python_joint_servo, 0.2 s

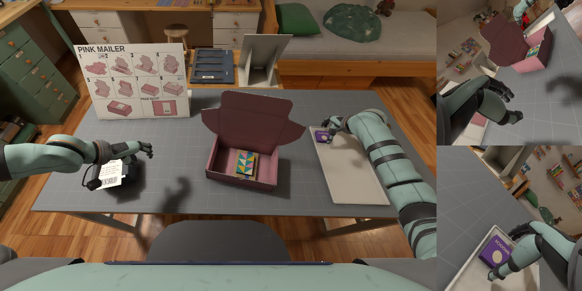R joints 20 44 -8 76 56 -64 28, 526 -448 38, 0 0 -100, 99 -12 0, 74, tips 13 -4 105, 18 83 105, 3 83 106. L joints 40 90 -71 129 58 -17 22, 351 240 127, 11 -13 -98, -63 75 -17, 30, tips 13 -18 105, 18 -60 105, 4 -60 105. Torso joints 347. Base. Head 0 55. Camera 82 0 625, 54 0 -84, 0 -100 0
right.servo_j([0.349, 0.766, -0.140, 1.326, 0.982, -1.125, 0.487])
right.gripper.move(0.074)
right.move_thumb(0.013, -0.004, 0.105)
right.move_index(0.018, 0.083, 0.105)
right.move_middle(0.003, 0.083, 0.106)
left.servo_j([0.699, 1.566, -1.244, 2.255, 1.007, -0.296, 0.391])
left.gripper.move(0.030)
left.move_thumb(0.013, -0.018, 0.105)
left.move_index(0.018, -0.060, 0.105)
left.move_middle(0.004, -0.060, 0.105)
torso.move(0.347)
base.move(0.000, 0.000, 0.000)
head.move(0.002, 0.959)

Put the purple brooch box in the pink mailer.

right.servo_j([0.349, 0.743, -0.153, 1.275, 0.954, -1.065, 0.451])
right.move_middle(0.004, 0.083, 0.106)
